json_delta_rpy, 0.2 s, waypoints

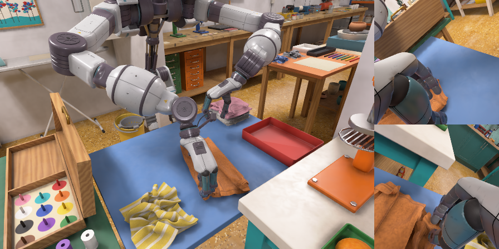R 876 -299 29, 3 -3 -100, 96 -26 4, 12, tips 22 42 153, 30 74 154, 6 74 154. L 638 -56 107, -1 -7 -100, 31 95 -7, 37, tips 21 -29 153, 30 -87 155, 6 -87 155. Base. Camera 1302 -621 585, -73 46 -51, 55 83 -5

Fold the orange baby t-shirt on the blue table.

{"right": {"position": {"x": 3.7, "y": -1.7, "z": 0.0}, "rotation": {"roll": 0.2, "pitch": -0.3, "yaw": 0.0}, "grip": 0.13, "thumb": {"thumb_x": 0.0, "thumb_y": -2.7, "thumb_z": 0.0}, "index": {"index_x": 0.0, "index_y": 2.0, "index_z": 0.3}, "middle": {"middle_x": -0.1, "middle_y": 1.8, "middle_z": 0.2}}, "left": {"position": {"x": 0.0, "y": 0.2, "z": -0.2}, "thumb": {"thumb_x": 0.2, "thumb_y": -0.5, "thumb_z": 0.0}, "index": {"index_x": 0.0, "index_y": -0.1, "index_z": 0.0}, "middle": {"middle_x": 0.0, "middle_y": -0.1, "middle_z": 0.0}}}
